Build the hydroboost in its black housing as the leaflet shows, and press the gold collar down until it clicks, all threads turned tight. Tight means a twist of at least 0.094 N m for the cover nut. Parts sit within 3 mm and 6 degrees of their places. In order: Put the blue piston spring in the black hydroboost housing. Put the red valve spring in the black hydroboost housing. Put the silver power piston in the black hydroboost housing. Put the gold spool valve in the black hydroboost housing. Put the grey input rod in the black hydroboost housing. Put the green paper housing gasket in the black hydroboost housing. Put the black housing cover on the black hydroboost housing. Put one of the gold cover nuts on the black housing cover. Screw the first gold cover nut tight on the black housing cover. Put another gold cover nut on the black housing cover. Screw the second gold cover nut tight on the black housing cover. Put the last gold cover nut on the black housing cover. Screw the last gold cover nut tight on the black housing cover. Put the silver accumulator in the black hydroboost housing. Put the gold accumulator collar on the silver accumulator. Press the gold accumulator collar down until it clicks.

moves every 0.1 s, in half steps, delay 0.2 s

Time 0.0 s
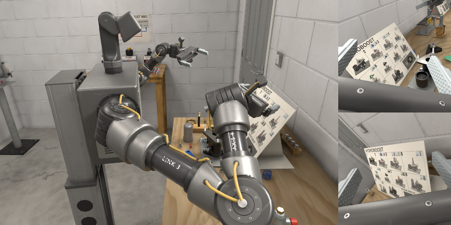C523 R573572441571518569560537429110e530587339 L535564567553507416421540453110e448601620

hold
R500496500 L500496500
R500488500e500488500 L500486500e500488500
R500474500e500474500 L500474500e500474500
R499462498e500462500 L500462500e500462500
R497452499e503452501 L497452499e501456502
R498452501e503452501 L497452499e501456502
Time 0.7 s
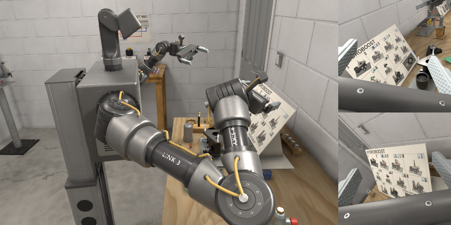C523 R573568441571518569560537429110e530585339 L535561567553507416421540453110e448598620

R500454500e501454502 L500454500e500456500
R502458499e500458500 L502458499e500456500
R500460500e500460500 L500458500e500458500
R500458500e500458500 L500458500e500458500
R500456500e500456500 L500456500e500456500
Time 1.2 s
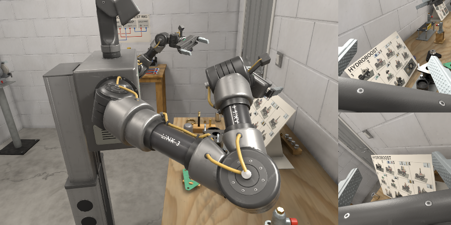C523 R573556441571518569560537429110e530572339 L535548567553507416421540453110e448587620

R500456500e500456500 L500456500e500456500
R499458498e500458500 L500458500e500458500
R499460498e499460498 L500460500e500462500
R500466500e499466498 L499466498e499466498
R500460500e500460500 L499460498e500460500
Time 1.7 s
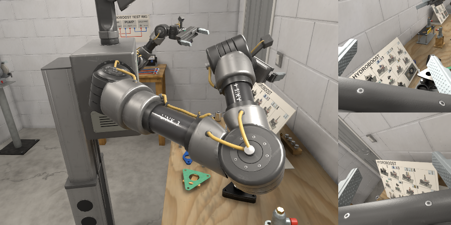C523 R573544441571518569560537429110e530561339 L535537567553507416421540453110e448575621

R500458500e500458500 L500458500e500458500
R500460500e500460500 L500460500e500460500
R500462500e500462500 L500462500e500462500
R500466500e498468501 L500466500e499466498
R500476500e496478497 L500476500e498474496
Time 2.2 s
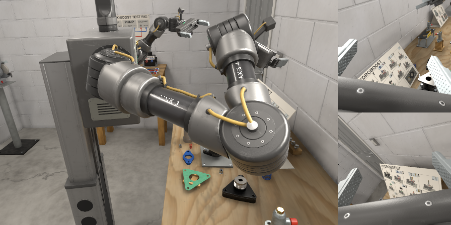C523 R573534441571518569560537429110e530551339 L535527567553507416421540453110e448565621

hold
hold
hold
hold
hold
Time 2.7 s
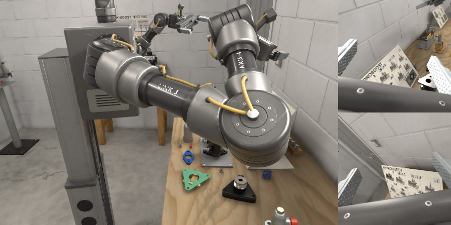C523 R573530441571518569560537429110e530546339 L535523567553507416421540453110e448560620

R502528499494500505500
R506562499485498510500
R512592501477496516500
R516608501471496519491
R515614504470496520500
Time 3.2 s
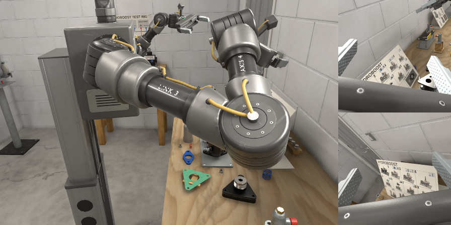C523 R574538441569526568559535427110e530547339 L535523567553507416421540453110e448560620

R513614504470496520468
R513614504471498517500
R515618504469498513460e514510524
R516618505467496514460e519500529
R517616507468496516460e524492535
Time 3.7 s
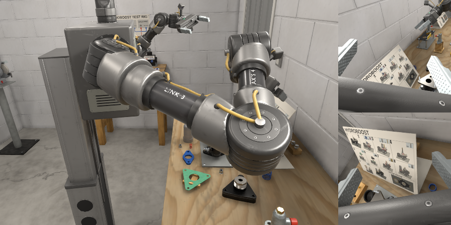C523 R578569442560554559556525421106e532554344 L535523567553507416421540453110e448560620

R518616509468498521472e530502547
R519614511471498522500e530502552
R518614509473498522500e528502555
R516612505474498520500
R515612499477498516500
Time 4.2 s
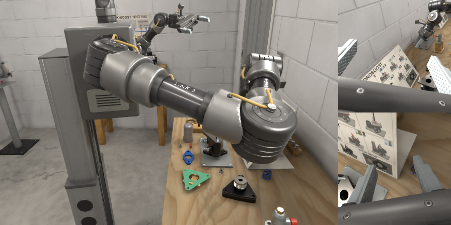C523 R583600444546578542556512418056e539554354 L535523567553507416421540453110e448560620

R513612496480496510500
R512614492483494506500
R508606489486494503500
R504586491490496503500
R503562492494496501500
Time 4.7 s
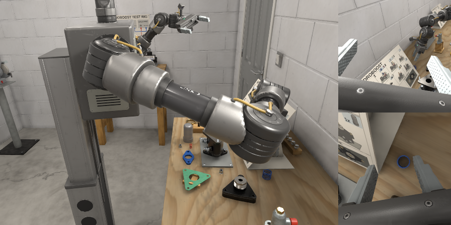C523 R586630443535589528558503418056e542563366 L535523567553507416421540453110e448560620

R503532496
R501510497
hold
hold
R500520500
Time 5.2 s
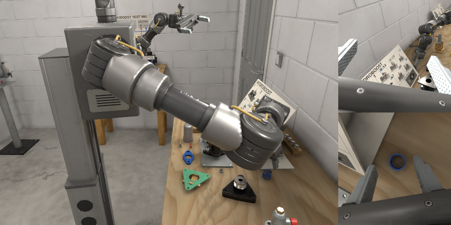C523 R587641442534591525560500420056e540569368 L535523567553507416421540453110e448560620

R502540499
R504542500
R507532501
R507526505
R508520507
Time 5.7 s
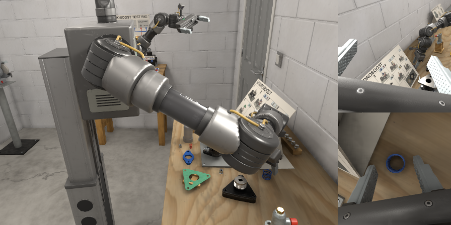C523 R588648442533591525560500420056e539572369 L535523567553507416421540453110e448560620

R504512504
hold
hold
R499500498500502500468
hold
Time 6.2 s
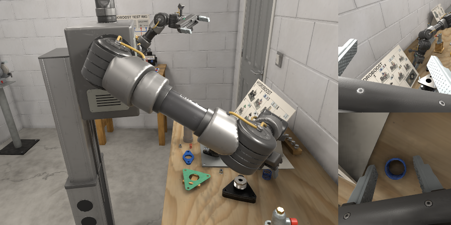C523 R589652443534591525560500420056e538574371 L535523567553507416421540453110e448560620

hold
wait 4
R500500500500500500490
hold
hold
hold
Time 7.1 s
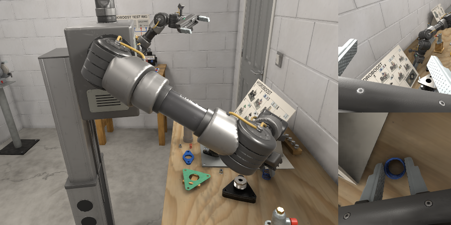C523 R589652443534591525559500419032e538574371 L535523567553507416421540453110e448560620

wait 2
R500480500
R496458500
R485438496498498501500
R471428496497498504500
R458418505496498506500
R450412516496496506500e528438511
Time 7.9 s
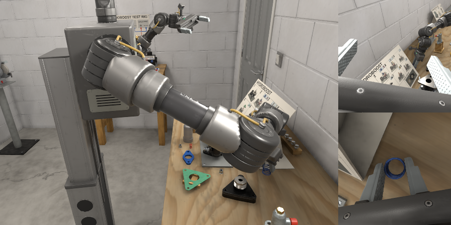C523 R587644443534591525559500419032e540571369 L535523567553507416421540453110e448560620

R445414530495492503500e538414521
R444418539495488498500e539398534
R441422547494486496500e539388550
R439426553494486496500e534382563
R437432558496482497500e525382568
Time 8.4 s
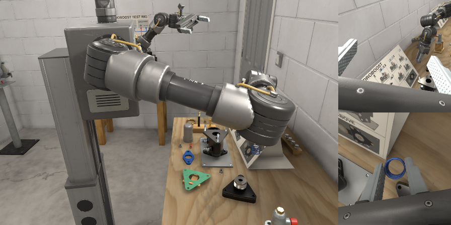C523 R575623448531592524563498423032e547553372 L535523567553507416421540453110e448560620

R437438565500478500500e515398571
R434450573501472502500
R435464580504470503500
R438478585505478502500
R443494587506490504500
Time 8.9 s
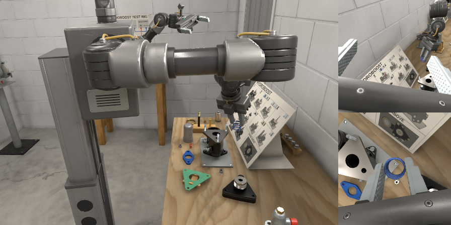C523 R559606465529592527576495435029e553527389 L535523567553507416421540453110e448560620

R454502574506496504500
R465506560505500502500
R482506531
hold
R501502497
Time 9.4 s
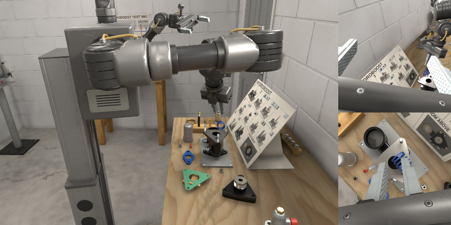C523 R547604485524591534582499443022e553527407 L535523567553507416421540453110e448560620

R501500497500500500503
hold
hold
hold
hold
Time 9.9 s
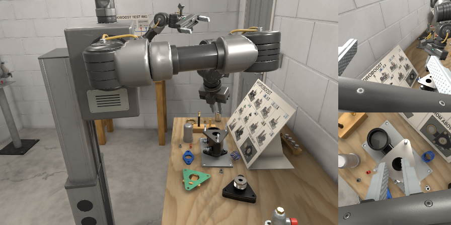C523 R546604486524591534582500443025e553528409 L535523567553507416421540453110e448560620

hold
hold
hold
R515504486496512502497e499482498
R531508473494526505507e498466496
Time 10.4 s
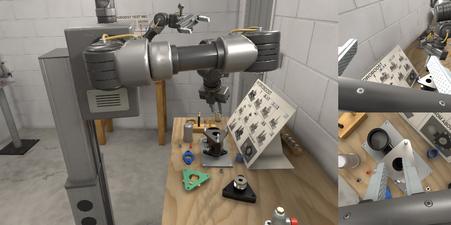C523 R546604486524591534582500443025e553528409 L535523567553507416421540453110e448560620

R543508465494532505500
R546508461492534506522
R545512464493534508500
R543516470493534508500e499492503
R536530478495532507500e498490510
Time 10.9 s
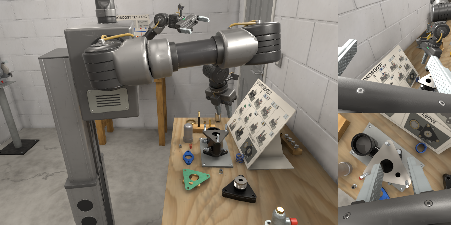C523 R554606480527593525569500427046e553523408 L535523567553507416421540453110e448560620

R527542487495530507500e499508516
R520548490496528506500e500526518
R514544493497528508500
R512542492498530510500
R512540492498532510500
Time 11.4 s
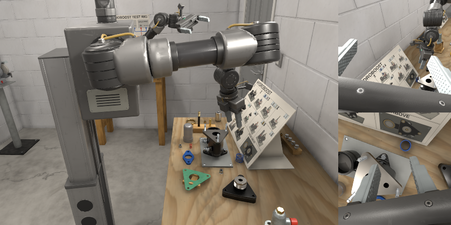C523 R562615474525596513545500411046e553525410 L535523567553507416421540453110e448560620

R510540493498534510500
R511542495498536510500
R511546495498536510500
R513550494498534510500
R514552493498534510500
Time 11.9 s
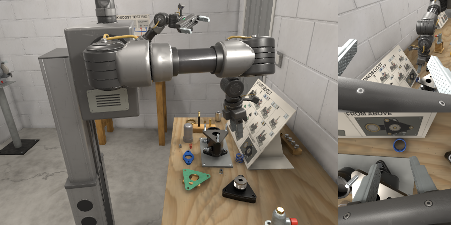C523 R565626472518598505516502401046e553534414 L535523567553507416421540453110e448560620

R513554494498534510500
R513550494500532509500
R512542496499528507500
R506524499500516504500
hold
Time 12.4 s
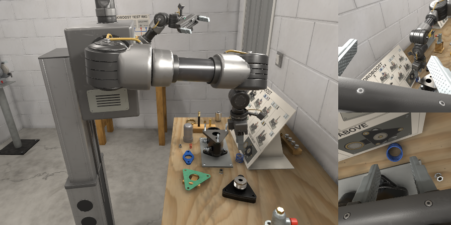C523 R569639471510600499485500401046e551545418 L535523567553507416421540453110e448560620

hold
hold
hold
R500520500500504500500
R500538500501506502500
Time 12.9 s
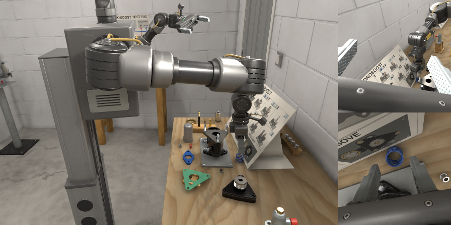C523 R569642471507600498478500402046e551548419 L535523567553507416421540453110e448560620

R498540501
R500528500
R500524500500502500500
R501522497
R502512499
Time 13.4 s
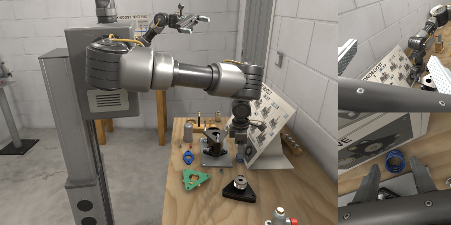C523 R569649471506600498476500403046e549553420 L535523567553507416421540453110e448560620

R500504500
hold
R498500501500500500478
hold
hold
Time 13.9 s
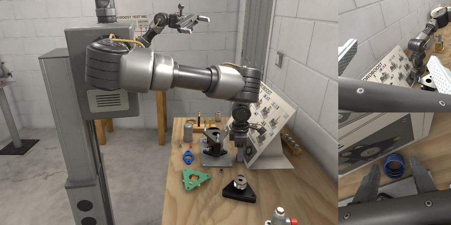C523 R570652471506600498475500403046e549555421 L535523567553507416421540453110e448560620

hold
hold
hold
R500480500
R500458500500500500490
R501444497
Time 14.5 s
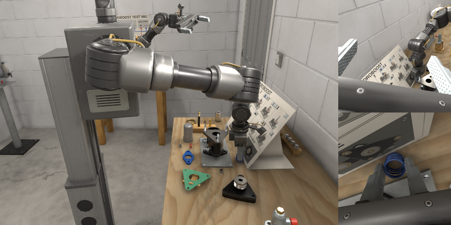C523 R569652471506600498475500403031e549555421 L535523567553507416421540453110e448560620

R499438498500498500500
R500428500500488500500
R501416502500478500500e511430490
R504404503502470499500e511406490
R504394503502464499500e504388491
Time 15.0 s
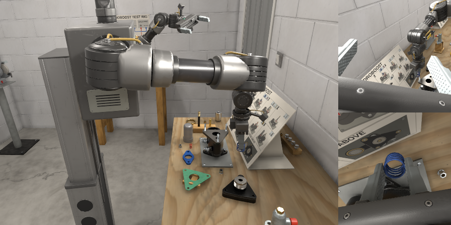C523 R570636471507600499480500402031e551545418 L535523567553507416421540453110e448560620

R501390502500464500500e497388495
R502390504500464500500e492398493
R502398504500464500500e490418489
R502408504502462499500
R500418504502464499500
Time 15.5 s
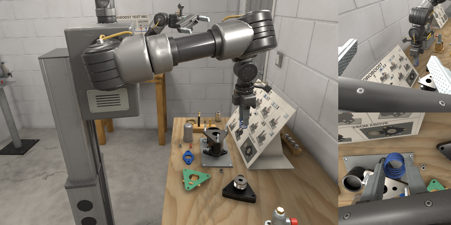C523 R570608472508600502512501401031e552519416 L535523567553507416421540453110e448560620

R497426504501466497500
R487426511503476496500
R475428522504484496500
R454454543504480496500
R435486562504474498500
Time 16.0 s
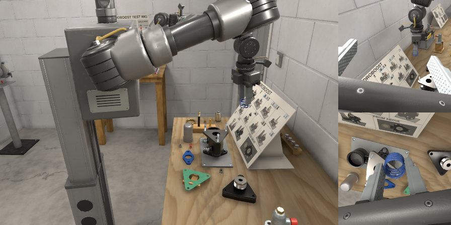C523 R569587474509599506539502408031e548503412 L535523567553507416421540453110e448560620

R425524560500472500500
R428552543496474502500
R440576519493478504500
R452588497491482504500e506546530
R464578487493488504500e505540520
